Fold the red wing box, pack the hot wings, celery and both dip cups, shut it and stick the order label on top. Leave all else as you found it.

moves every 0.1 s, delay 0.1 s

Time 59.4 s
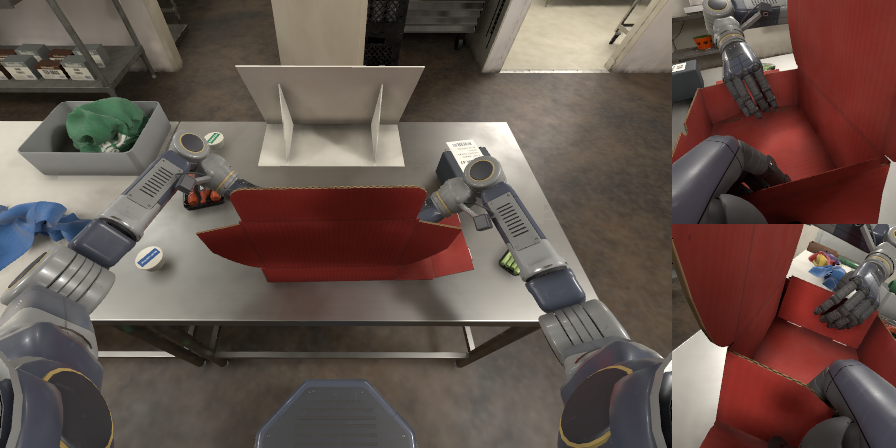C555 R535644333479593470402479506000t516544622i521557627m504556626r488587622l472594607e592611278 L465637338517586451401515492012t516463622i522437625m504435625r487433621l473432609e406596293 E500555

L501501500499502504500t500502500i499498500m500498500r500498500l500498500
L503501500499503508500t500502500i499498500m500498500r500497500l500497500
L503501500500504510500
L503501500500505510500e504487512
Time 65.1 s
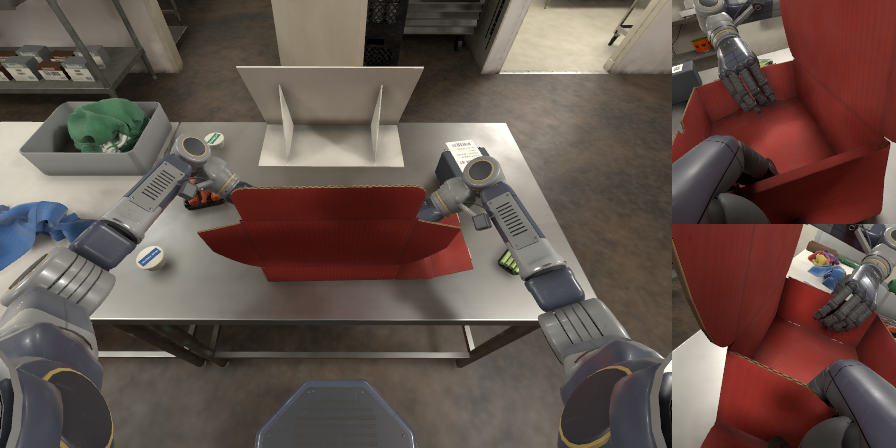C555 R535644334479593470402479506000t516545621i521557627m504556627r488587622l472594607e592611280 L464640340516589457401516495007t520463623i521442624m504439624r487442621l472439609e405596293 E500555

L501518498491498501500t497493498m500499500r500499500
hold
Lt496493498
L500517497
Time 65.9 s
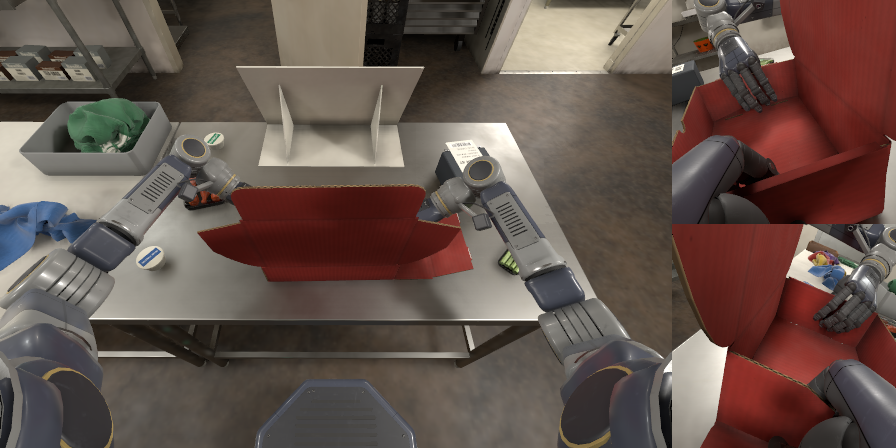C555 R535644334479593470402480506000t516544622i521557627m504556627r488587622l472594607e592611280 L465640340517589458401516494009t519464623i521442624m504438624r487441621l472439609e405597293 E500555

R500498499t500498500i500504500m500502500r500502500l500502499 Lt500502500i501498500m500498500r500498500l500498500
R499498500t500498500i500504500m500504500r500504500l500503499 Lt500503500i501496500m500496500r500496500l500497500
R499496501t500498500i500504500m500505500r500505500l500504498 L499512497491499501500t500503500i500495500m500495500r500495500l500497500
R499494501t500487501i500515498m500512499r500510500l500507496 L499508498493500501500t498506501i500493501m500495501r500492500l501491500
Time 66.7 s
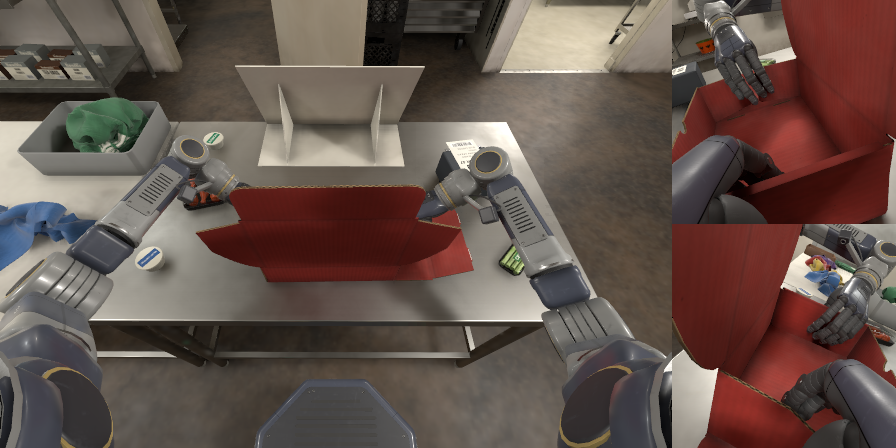C555 R535637335478594473402479506042t515519624i521576625m504574626r488604622l472604602e593610279 L465640340517590459402516494027t517474625i521433625m504432625r487432621l473428609e405597291 E500555

R499466514509501502500r500495500l500499501 Li500499500l500499500
R504475518512500502500r500494500l500498501
R506486520514500502500r500493500l500496502 Ll500501500
R508495520515500501500r500493500l500496502 Ll500502500
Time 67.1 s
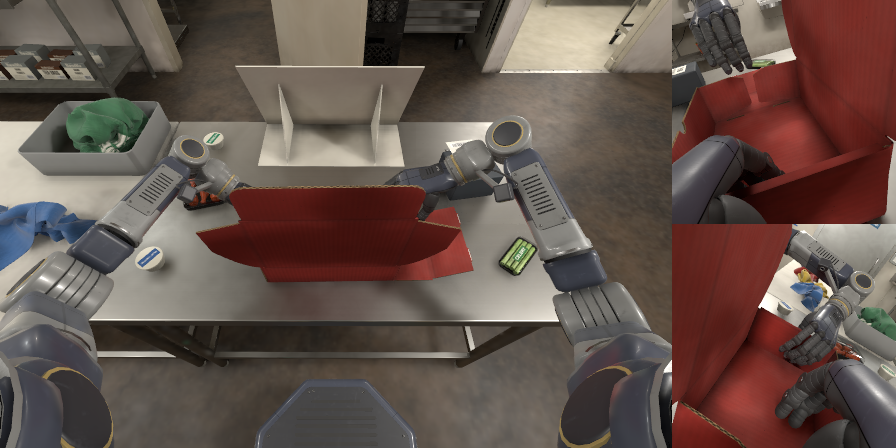C555 R535621343475596489403475502044t515517625i521577626m504577625r488599622l472603603e596604284 L465640340517589458402516494028t516475624i521432625m504432625r487431622l473425609e405597291 E500555

R506500513510500501500r500493500l500496502
Rr500494500l500496502 Ll500502501
Rr500494500l500494503 Ll500502501
Rr500494500l500493503
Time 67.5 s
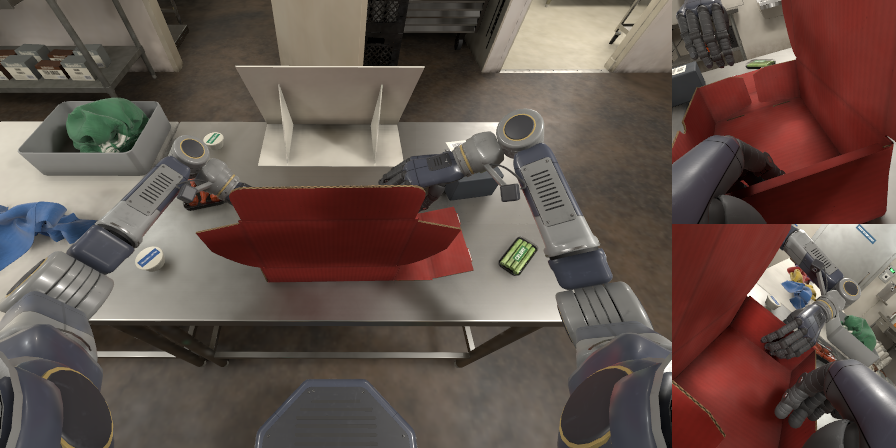C555 R537621348474596500404474499044t515517625i521577626m504577625r488592622l472598605e596604283 L465640340517589458402516494028t515475624i521431625m504432625r487431622l473427609e405597291 E500555

Rr500493500 Ll500502500
Rr500493500l500494502
R499501500r500493500l500496501
R499502500r500493500l500494501
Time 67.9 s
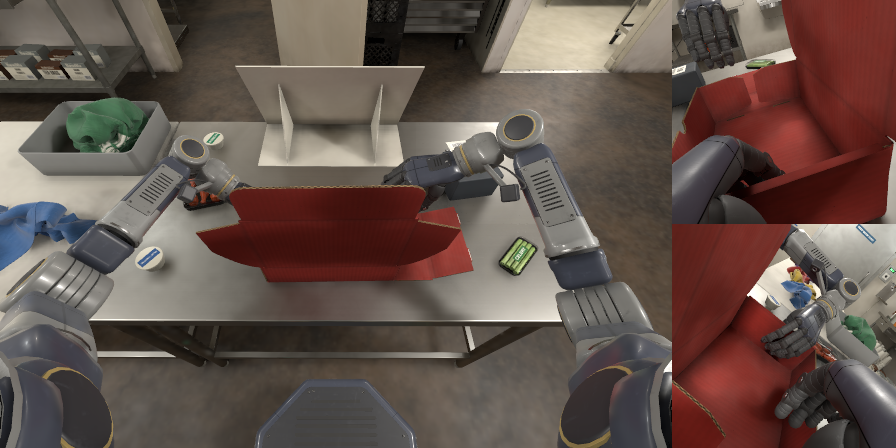C555 R537621348474596500404474499044t515518625i521577626m504577625r488584622l472591608e596605283 L465640340517589458402516494028t515475624i521431625m504432625r487431622l473429609e405597291 E500555

Rl500494500
Rl500493500
R499500500l500494500
hold
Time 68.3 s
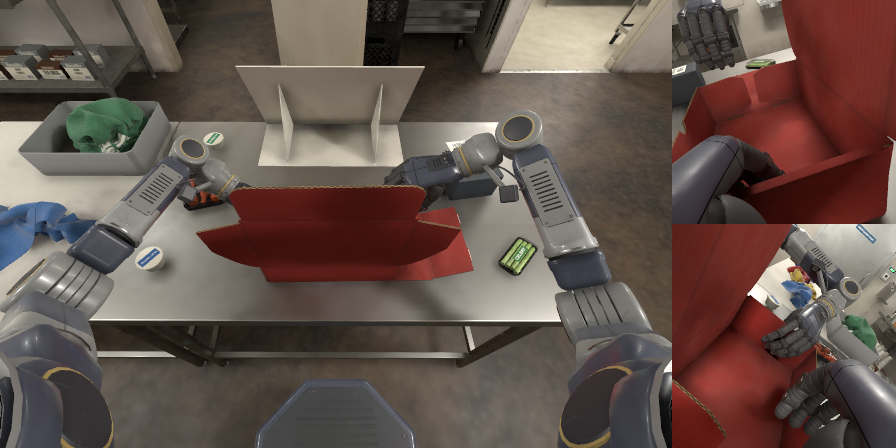C555 R537621348474596500404474499044t515518625i521577626m504577625r488577622l472582609e596605283 L465640340517589459402516494028t515475624i521431625m504432625r487431622l472429609e405597291 E500555

R499505501 L499507498495500501500l500499500
R499518502 L500504499497500500500
R492525502 L501501499498500500500
R477518501 L501498499498500500500
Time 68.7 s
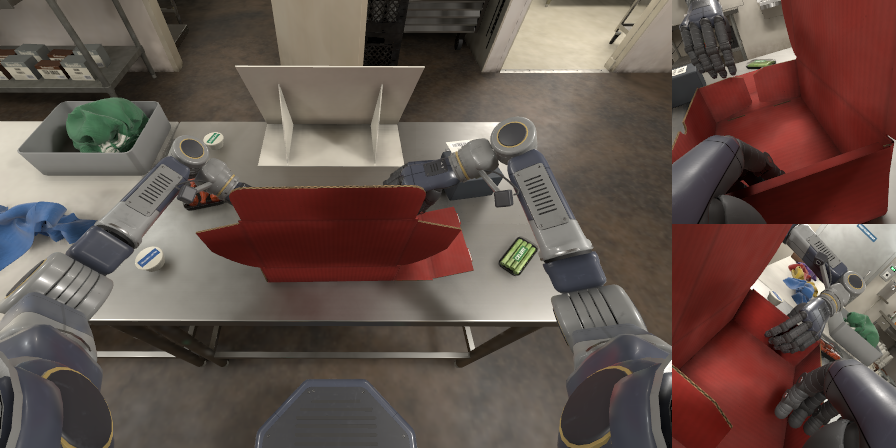C555 R536626348474596500404474500044t515518625i521577626m504577625r488577622l472579609e595606282 L465640340518590460402517494028t515475624i521431625m504432625r487431622l472429609e405597290 E500555

R470508500501500501500e491503505 L500493499499500500500
R475501497 L500485499
R493495495500500502500 L500476498e495489505
R519487491500500503500 L500469497500500501500
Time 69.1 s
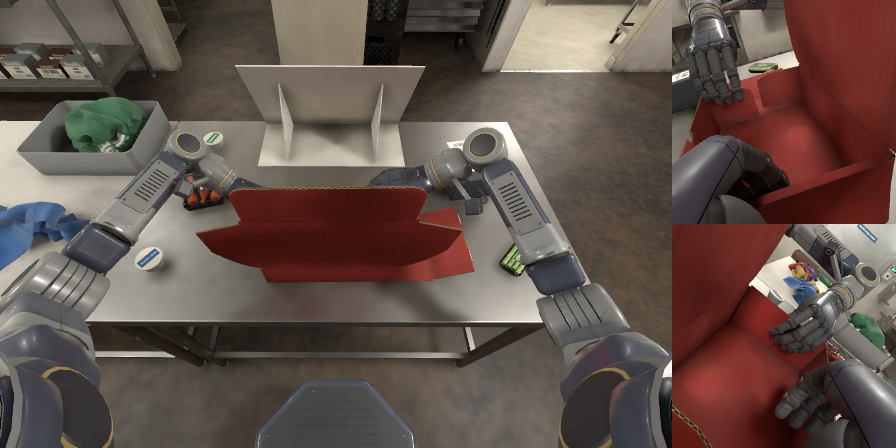C555 R526629347472596500404472499044t515517625i521577626m504577625r488577622l472579609e592608282 L465633339518590459402517494029t515475624i521431625m504432625r487431622l472428609e403595290 E500555

R539482487500500503500 L505467498501500503500
R545480485500500503500 L516469499503500503500
R547484486500500504500e516496485 L528477499506500503500
R550497489500499504500e515496485 L537490500508500503500
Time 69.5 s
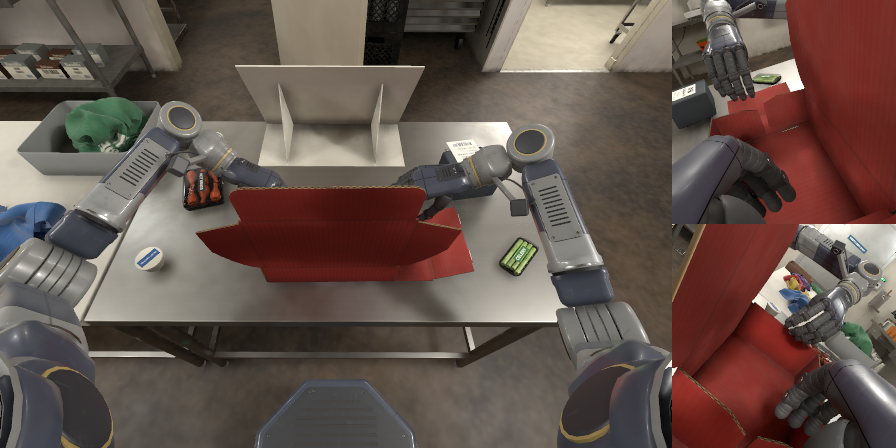C555 R542622342468595500405468499044t515518625i521577626m504577625r488577622l472579609e596608277 L470621339514592463401513494029t515475624i521431625m504432625r487431622l472428609e402591292 E500555

R551509492499499503500 L540502501507501502500
R550517494499500502500 L534514501506501501500e513503509
R545522495500500502500 L525523501505500500500
R535527495 L514527500504500500500
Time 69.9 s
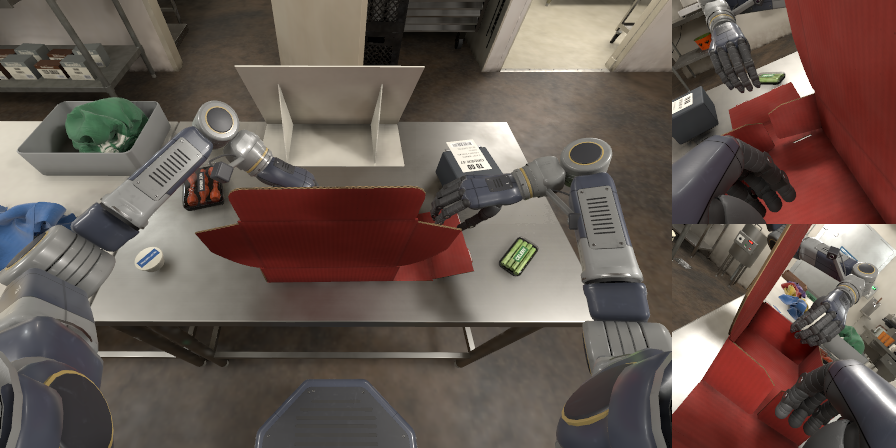C555 R566628339462593500407462499044t515518625i521577626m504577625r488577622l472579609e601607270 L486626340511596473401510496029t515475624i521431625m504432625r487431622l472428609e407592297 E500555

R523530496 L507529500503500500500
R510530498 L504530500
R501525499 L503525499502500500500
R498513499 L502513500
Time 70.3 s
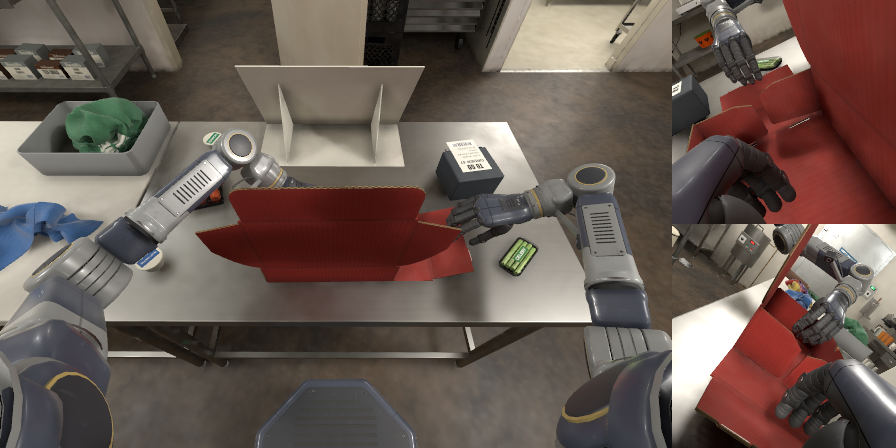C555 R572641338462593500407462499044t515518625i521577626m504577625r488577622l472579609e600609269 L489639341511596476401510497029t515475624i521431625m504432625r487431622l472428609e411597295 E500555

R499503499
R500499499500500500500
hold
L499499499
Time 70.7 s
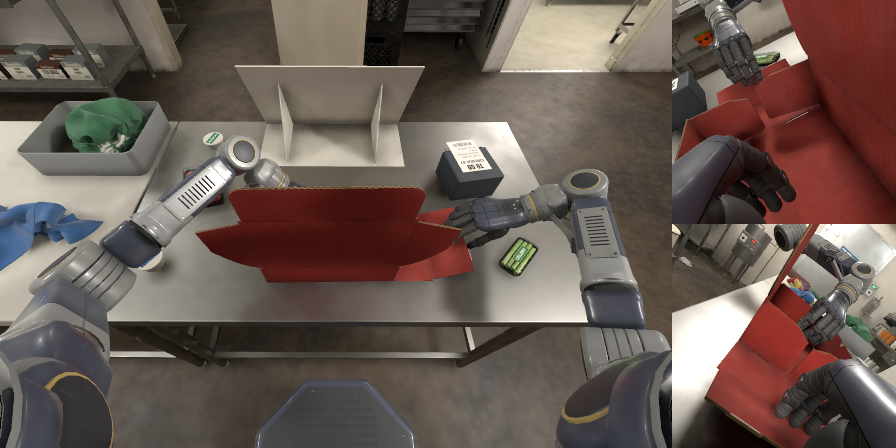C555 R572642338462593500407462499044t515518625i521577626m504577625r488577622l472579609e600609269 L489639341511597476401510497029t515475624i521431625m504432625r487431622l472428609e411598295 E500555

hold
hold
R499498499 L499499498e498497501
hold
hold
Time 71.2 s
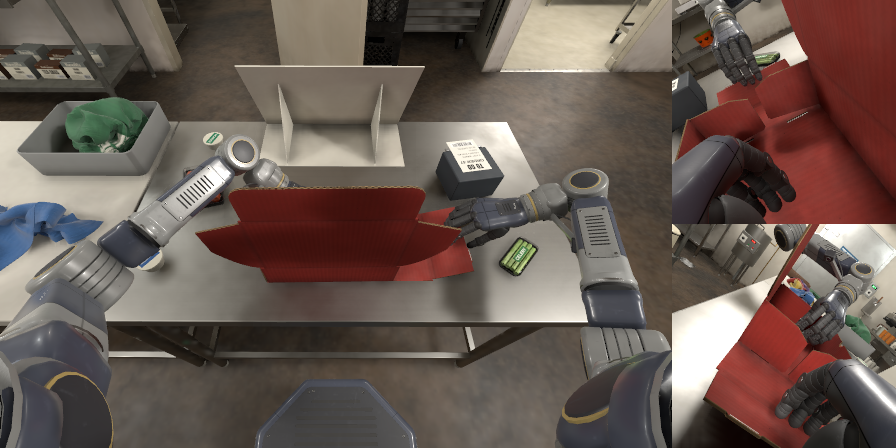C555 R572641338462593500407462499044t515518625i521577626m504577625r488577622l472579609e600609269 L489639341511597476401510497029t515475624i521431625m504432625r487431622l472428609e410597295 E500555

hold
R498500500500500501500 L499508499
R496501500500500502500 L500516499
R495502500500500503500 L500515499
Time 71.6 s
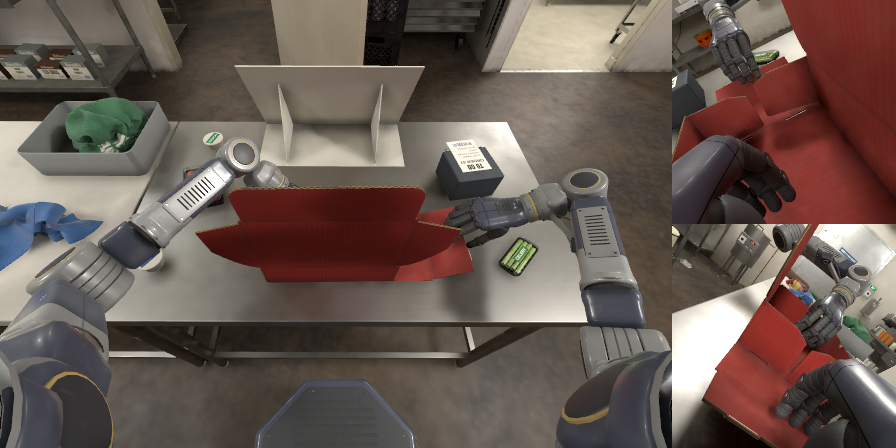C555 R572641338461592500408461499044t515518625i521577626m504577625r488577622l472579609e600609269 L489642341511597476401510497029t515475624i521431625m504432625r487431622l472428609e410598295 E500555

R494502501500500505500 L499510499
R492499501500500508500e498499504 L500505499
R491494502500500511500e498499505 L500505498t499501500
R490485504500500509500e498499506
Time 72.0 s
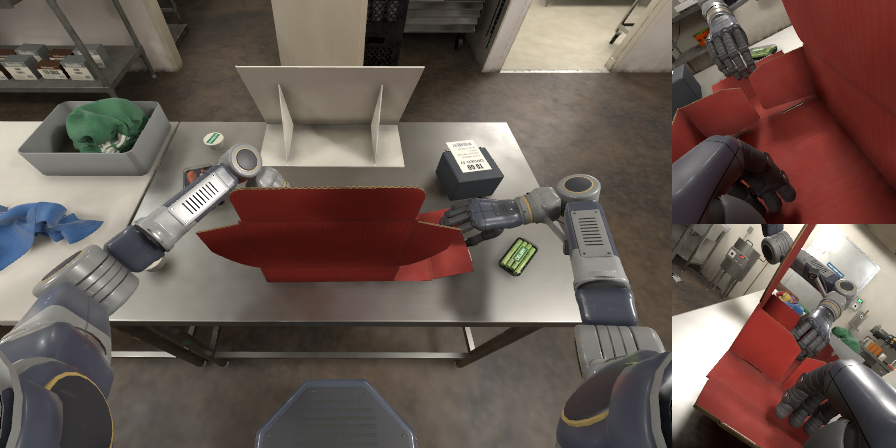C555 R568641339450587500413450499044t515518625i521577626m504577625r488577622l472579609e599610271 L489645341511597477401510497028t516475624i521431625m504432625r487431622l472428609e412599294 E500555

R488475505500500504500e500499505
R487467505e501497504 Lt498501501
R485465505e502496505
R482465505t499500499e501495507
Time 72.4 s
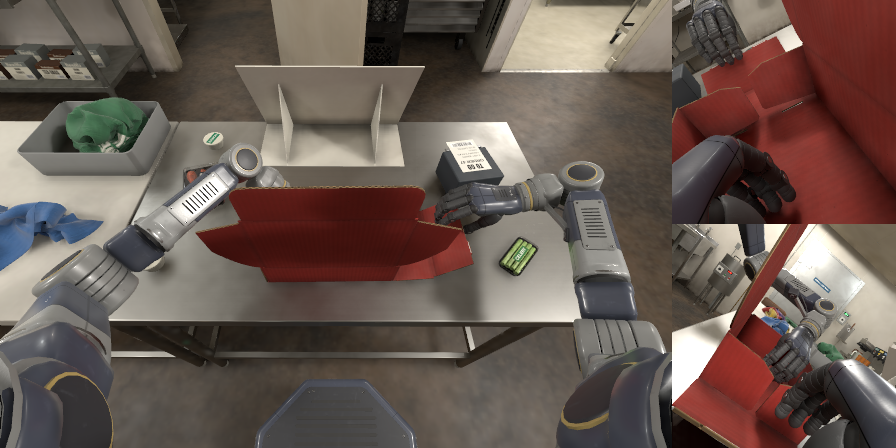C555 R562628342447585500415447499045t516517625i521577626m504577625r488577622l472579609e599608273 L489644341510597477401510497028t516474624i521431625m504432625r487431622l472428609e411599295 E500555

R478467504e499496508 Lt498502501
R475469502e498498507
R472473500500500501500t499503500e497499506
R468476499500500503500t499503500e495501505
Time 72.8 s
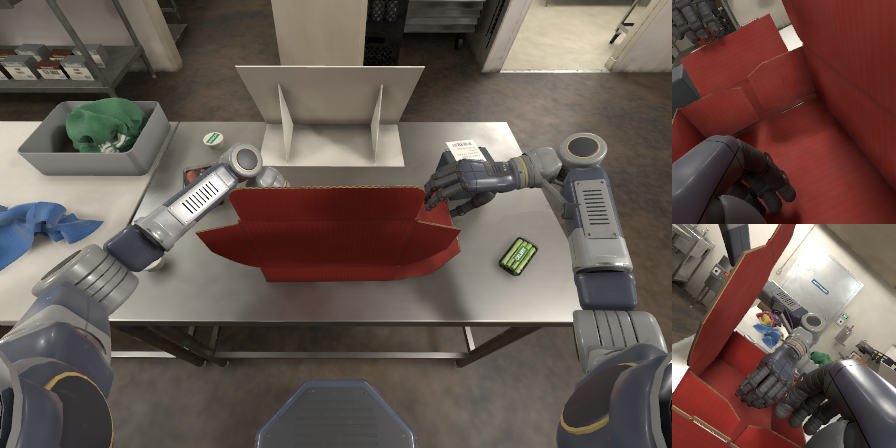C555 R552614343447585499415447499046t515515624i521577626m504577625r488577622l472579609e598607275 L489644341510597477401510497028t516475625i521431625m504432625r487431622l472428609e411599295 E500555

R465479499500500504500t499504500 Lt498502500
R463484499500500506500
R462489499500500507500 Lt497503500
R461494499500500507500
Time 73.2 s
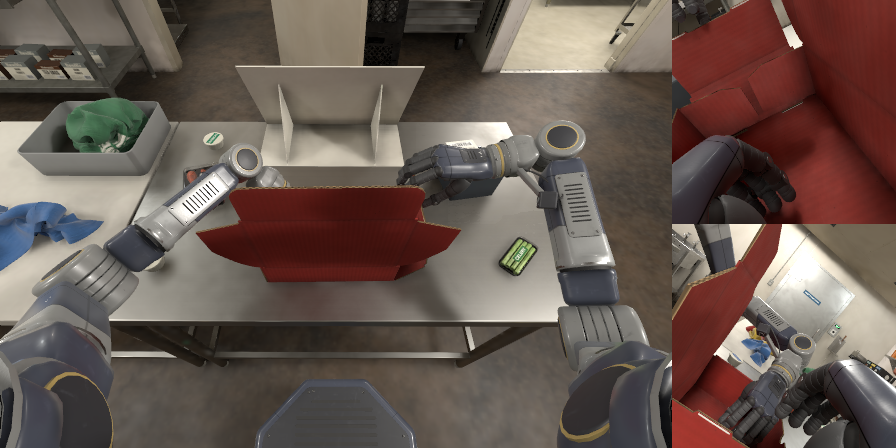C555 R535607343441581499419441499044t515517624i521577626m504577625r488577622l472579609e594610278 L489644341510597477401510497028t516475624i521431625m504432625r487431622l472428609e411599295 E500555

R460500499500500507500
R460507499500500506500t500502500e485510499
R466512499500501506500e487510497
R492512499500501511500
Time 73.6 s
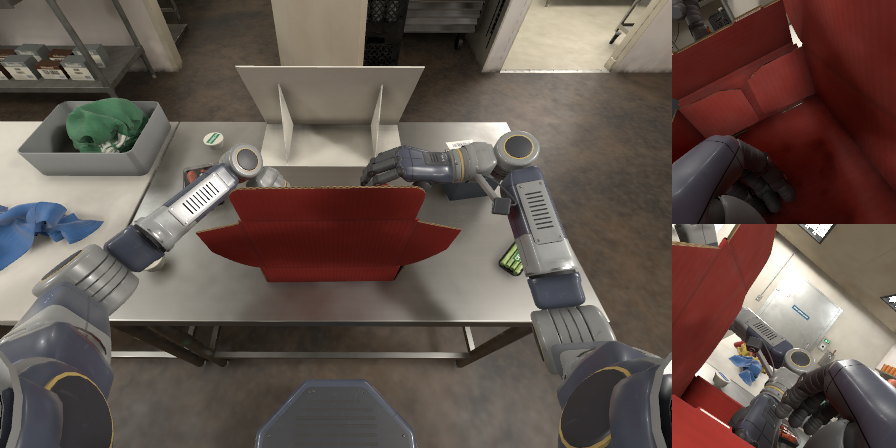C555 R520608343434575499425434499042t514520624i521577626m504577625r488577622l472579609e589613278 L489645341510597476401510497028t515475624i521431625m504432625r487431622l472428609e412599295 E500555

R519511500500500516500
R529512500500500516500t501498500 L500505499
R527515500500500513500 Lt497504501
R522516500t501497500
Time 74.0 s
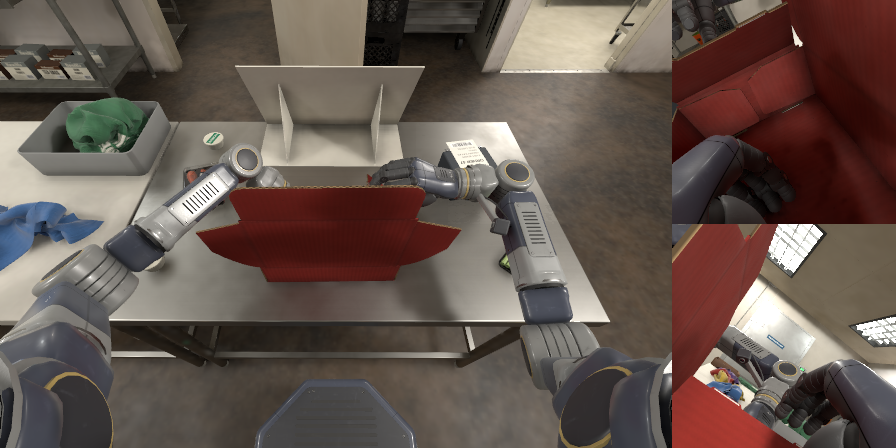C555 R526613343420559499441420500041t515521624i521577626m504577625r488577622l472579609e585618273 L489644341510597476401510497028t515475624i521431625m504432625r487431622l472428609e411599295 E500555

R515516500500500498500t500496500
R507515500500500493500
R502513500500499491500t500499500
R498509500501500489500i500499499
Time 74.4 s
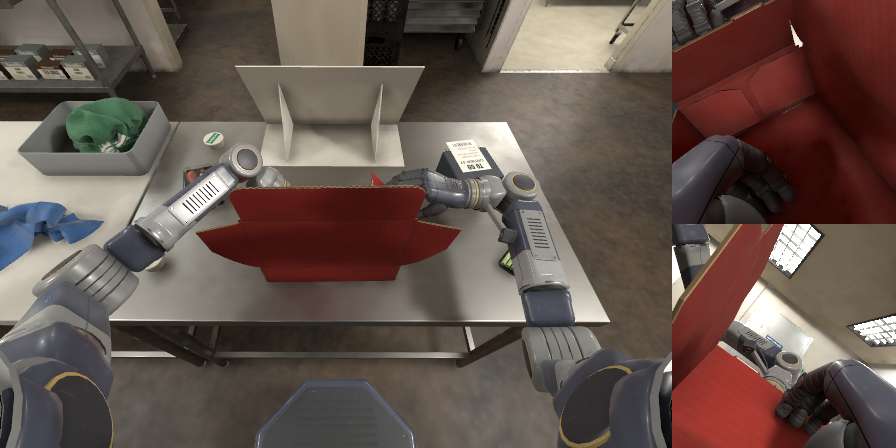C555 R532620343421562499438421500045t515517624i521577626m504577625r488577622l472579609e585618272 L489644341510597476401510497028t515475624i521431625m504432625r487431622l472428609e412599295 E500555

R496506499501500487500e508495501
R495504499500500486500m500499500
R495504500500500486500
R495504500500500485500i500500501 Lt496504501
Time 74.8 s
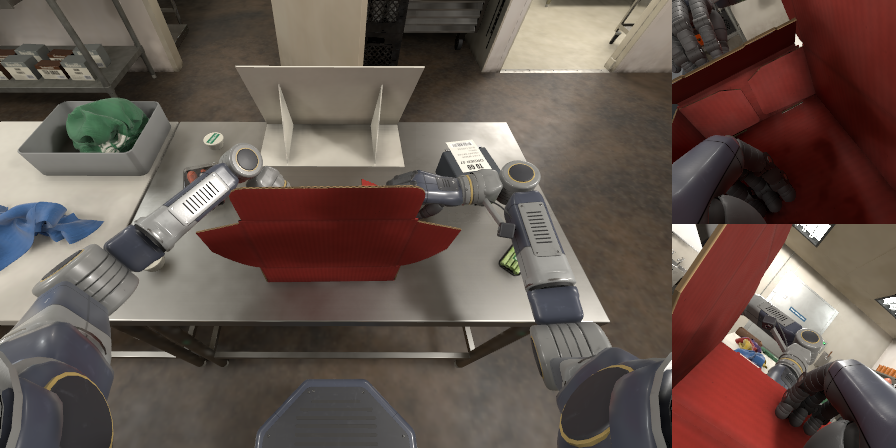C555 R531623343435576500424435499045t515517624i521576625m504578625r488577622l472579609e588616273 L489644341510597477401510497028t515475624i521431625m504432625r487431622l472428609e412599295 E500555

R494504499500500484500m500497500
R495504499500500484500
R495504500500500484500m501496500
R495504500501500484500
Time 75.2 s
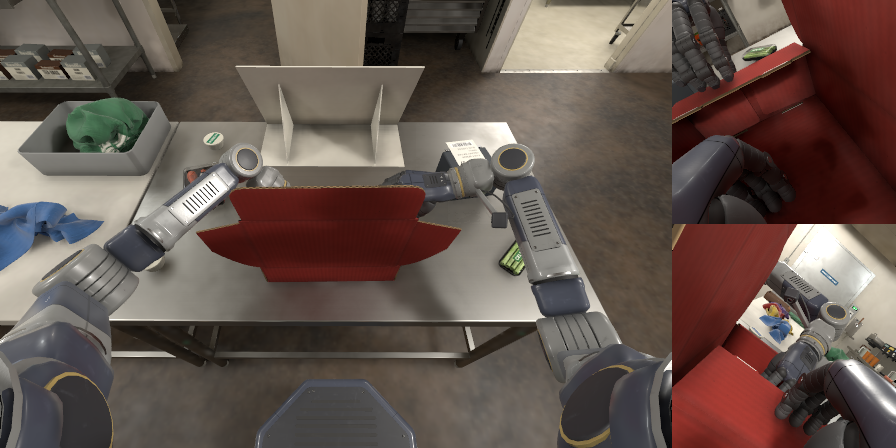C555 R530625343454589500411454499045t515517624i521576626m504578626r488577622l472579609e590613276 L489644341510597476401510497028t515475625i521431625m504432625r487431622l472428609e412599295 E500555

R495505499501500484500
R495506499500500484500m500497499e506488512 Lt496505500
R496506499500500485500
R497503499500500491500
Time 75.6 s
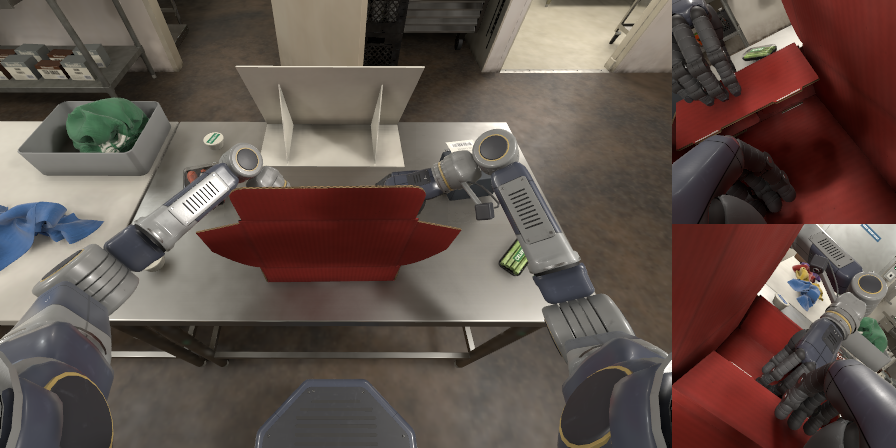C555 R528628343480598500402480499043t515517624i521576626m504574624r488577622l472579609e593608281 L489644341510597476401510497029t515475624i521431625m504432625r487431622l472428609e412599295 E500555

Rm500501500
Rm500502501
hold
Rm500502501
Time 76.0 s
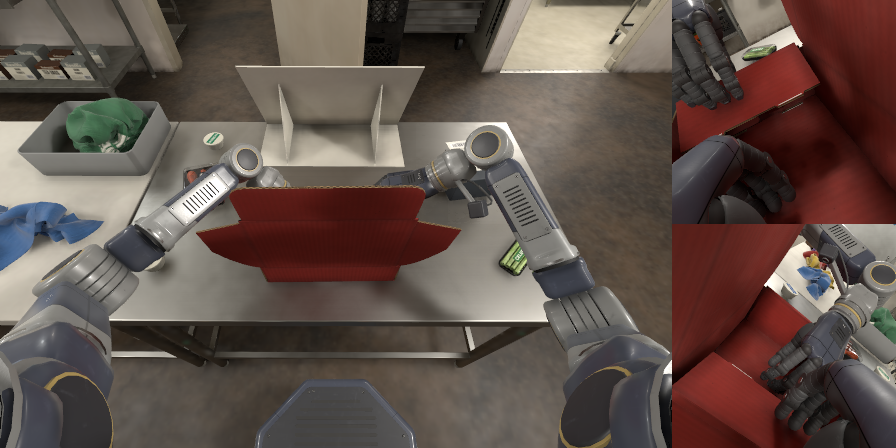C555 R528628343482598500402482499043t515517624i521576626m504574624r488577622l472579609e593608282 L489644341510597476401510497029t515475624i521431625m504432625r487431622l472428609e412599295 E500555

R500502500499500499500t500504500i500495499m500497501r500496500l500496500
R500506499493500497500i500494500r500495500
R500511498486499495500t500504501i500494500m500501501r500495500l500496500
R501513497483499493500t500504500i500495500r500495500l500495500
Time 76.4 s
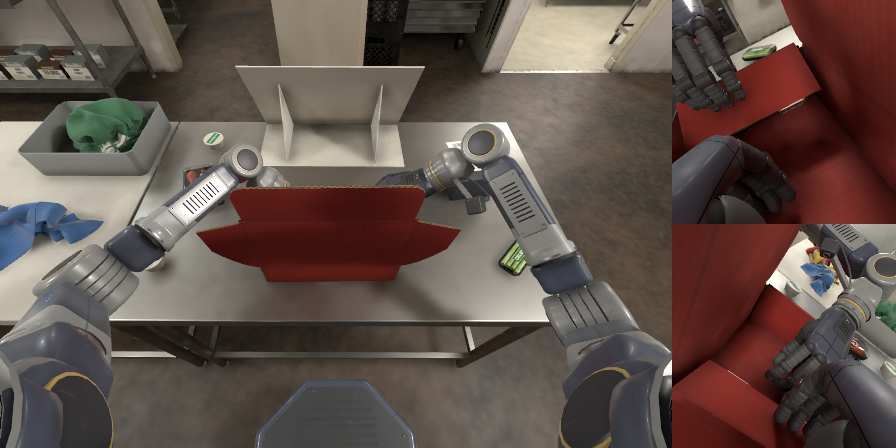C555 R529630342487599490401487500037t515520624i521571626m504573625r488572622l472575609e592605285 L489644341510597476401510497029t515475624i521431625m504432625r487431622l472428609e412599295 E500555

R501512497483499493500t500499500i500494500r500495500
R502510497483498493500t500507498i500496499m500496499r500499500l500494500
R502509496483498493500m500496499r500499500
R503508495483498495500t500507499i500498499m500495499r500498500l501496500 Lt496505501
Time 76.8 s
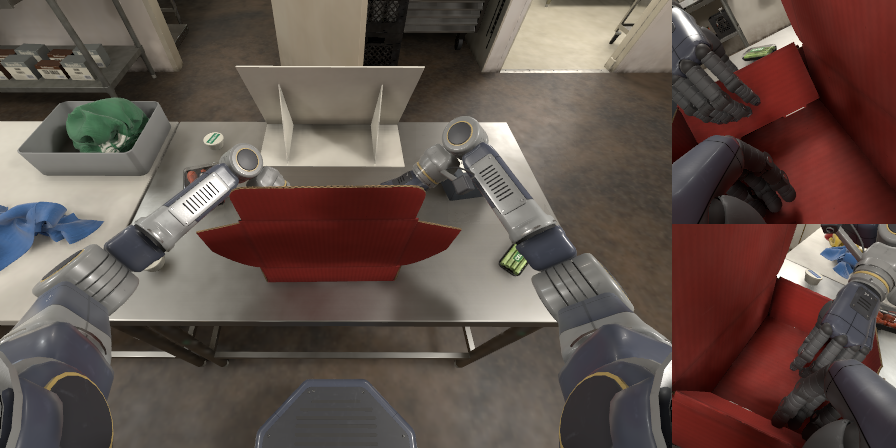C555 R530635340498593464400497500029t515525623i521566625m504572625r488571622l472569609e589600294 L489644341510597476401510497029t515475624i521431625m504432625r487431622l472428609e412599295 E500555

R503507495485499497500r500499500
R503505497491500498500i500498500
R504504498t500503500i500497500m500498500r500498499l500499500
R503503498499499499500t501504499i500496499
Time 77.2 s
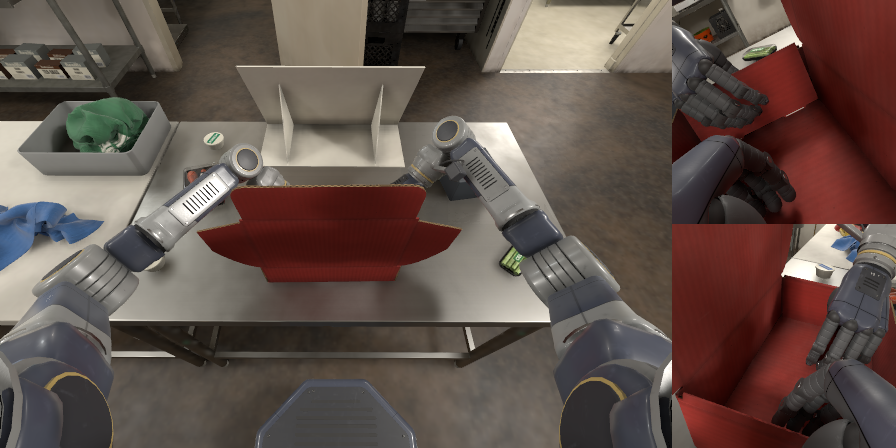C555 R531636339500587451400500499025t515528623i521566625m504570625r488571622l473569609e586599297 L489644341510597476401510497028t515474624i521431625m504432625r487431622l472428609e412599294 E500555

R502502499499499498500t501506499i500495499m500497500 Lt496506501
R502502499t501506499i500494499m500497500r500499500
Rt500507499i500494499
Rt500508498i500493498m500496499 Lt496507501
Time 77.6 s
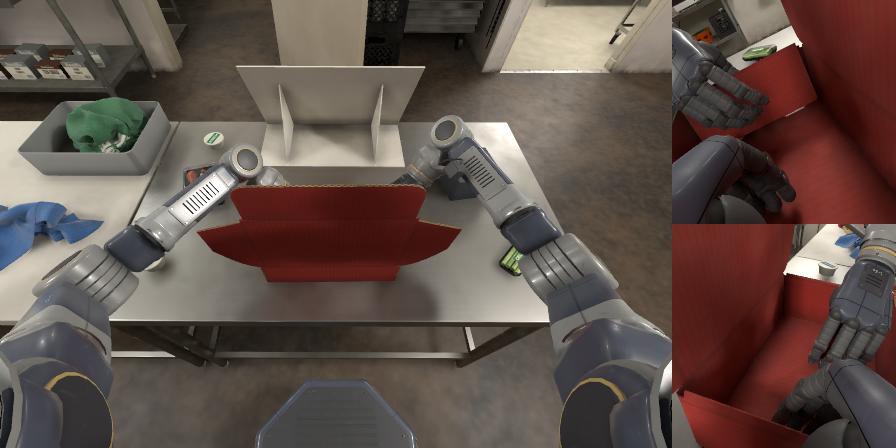C555 R531636339502586450400501498021t516531623i521565625m504569625r488571621l473568609e585598298 L489644341511597476401510497028t515474624i521431625m504432625r487431622l472428609e412599294 E500555

R503502499t500509498i500491498m500495499r500498500l500498500
R504502499500502502500t501510497i500490498e505500497
R504501499501503505500t501511497m500494499r500497500
R505501498501504506500t500512496i499489497m500494498r500497499
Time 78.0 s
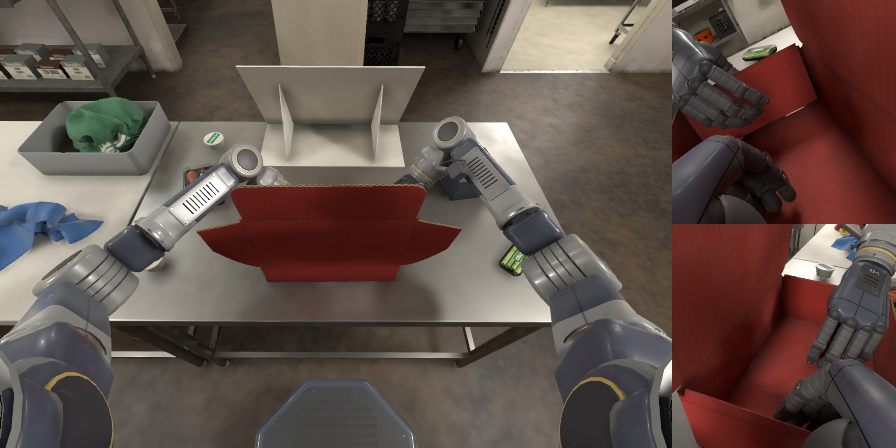C555 R531636339498587450400497500018t516533623i521564626m504568625r487570622l473568610e587599297 L490644341511597476401510497028t515475624i521431625m504432625r487431622l472428609e412599295 E500555

R505501499500505507500t500513496i499488496m500493498r500496499l500497499
R504501499500505509500t501513496i499487496
R504501500500505509500t501514496i500486496m500492498 Lt496508501
R503501500500504506500t501515495
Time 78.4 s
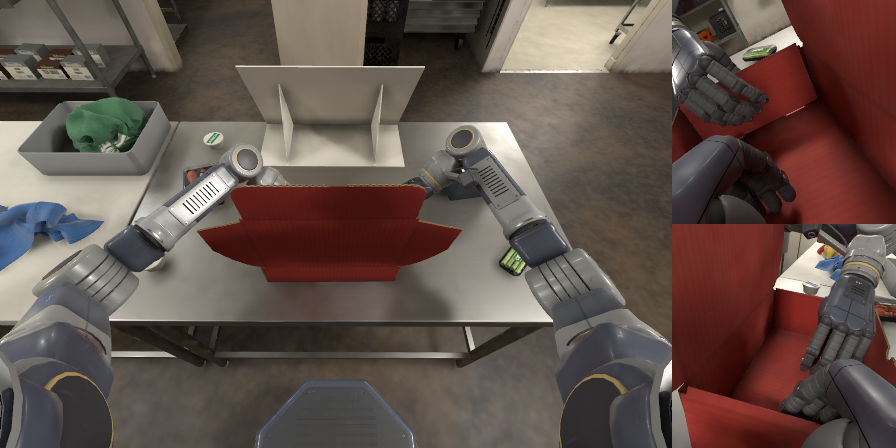C555 R532637338484585450401485506016t516534622i520564626m504567626r487569621l472569609e588602293 L490644341511597476401510497028t515474624i521431625m504432625r487431622l472428609e412599295 E500555

Rt501516495i500485495m501492497
Lt496509500
Rt501518494i499484494r501496499
R500500500500500500500
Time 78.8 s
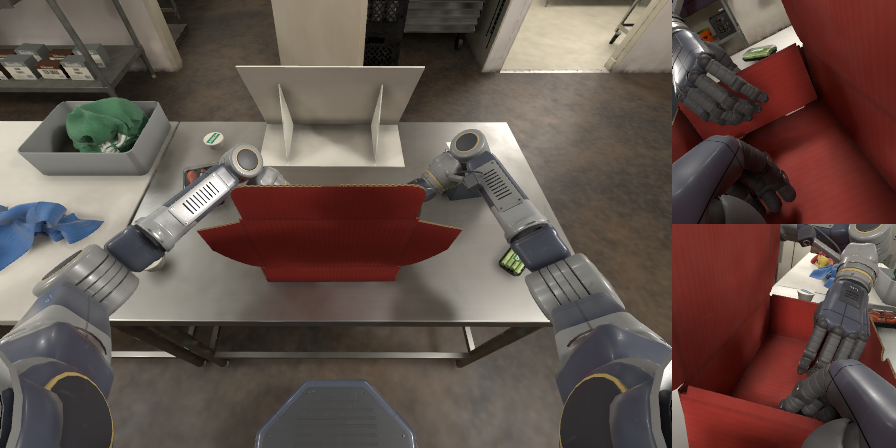C555 R532637338482585450402484507015t516534623i521563626m505566626r487569621l472569609e588603292 L490644341511597476401510497028t515475624i521431625m504432625r487431622l472428609e412599294 E500555

Rt501519493i499483494m500491497 Lt496509501
Rt501521492m500491496
Ri499482493l501497500
R500500500500500500500t502522491
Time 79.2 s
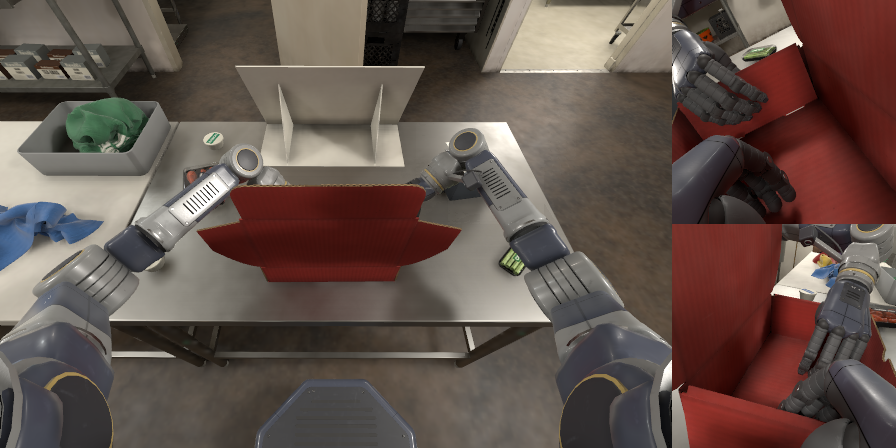C555 R532637338483585450401484506015t516534623i521563626m504566625r488568621l472568609e588602293 L490644341511597476401510497029t515475624i521431625m504432625r487431622l472428609e412599294 E500555

Rt502523490i500481492m500491496r500496499 Lt496509502
hold
Rt502525490i500480492 Lt496508502
Rt502524490m500491496
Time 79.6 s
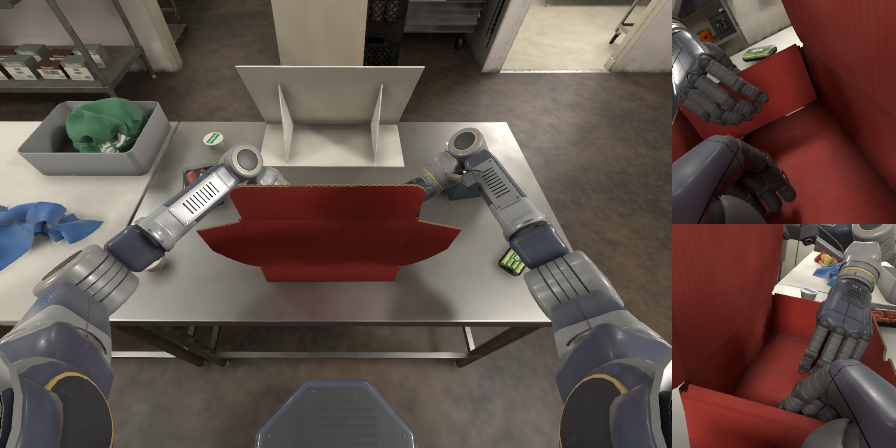C555 R532637338484585450401484506014t516535622i522562625m504565625r488567621l473567609e587602293 L490644341511597476401510497029t515475625i521431625m504432625r487431622l472428609e412599295 E500555

R500500499500501500500t500512496i499491497m500496498r500498500l500499500
R501500499501501498500t500500499i500501500m500501500r500501500l500501500
R500500500501500495500t500498500i500502500m500502500r500502500l500502500 Lt496509500
R498501500500497493500t500497500i500502500m500502500r500503500l500503500
R497501500500495491500i500501500m500501500
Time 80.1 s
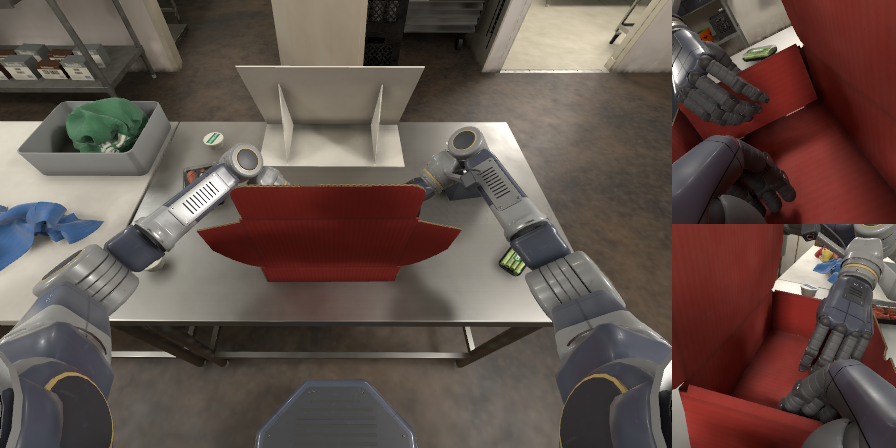C555 R532637338487586451401488505018t516533622i522565626m504568625r488569622l473569609e588602293 L490644341511597476401510497028t515475625i521431625m504432625r487431622l472428609e412599295 E500555

R497501500500495490500m500501500
R497500499500496492500l500499500
Rl500499500
Rr500500499
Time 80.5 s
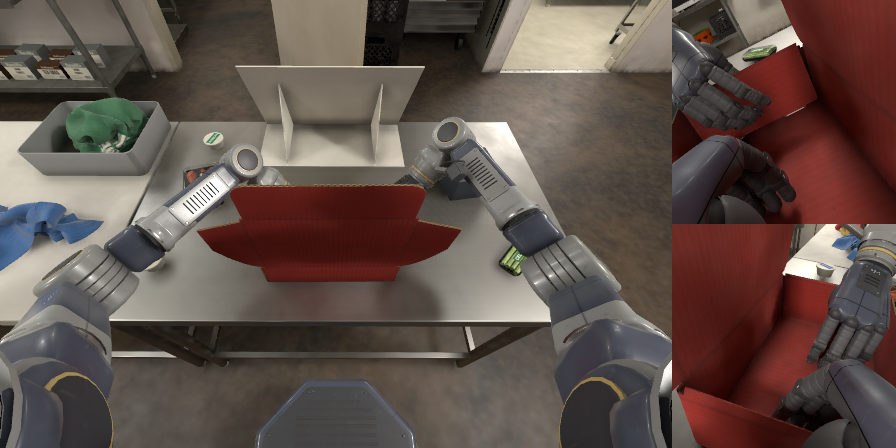C555 R531637339501587450400501498022t516531623i522566626m504569625r488571622l473571609e586598298 L490644341511597476401510497029t515475624i521431625m504432625r487431622l472428609e412599295 E500555

hold
Rt500499501i499498500l500499500 Lt497509501
Rt500509498i499491497m500496498r500491501l500494500
Rt502522493i499484495m500492498
Rt503532486i499479492m500490496r500492499
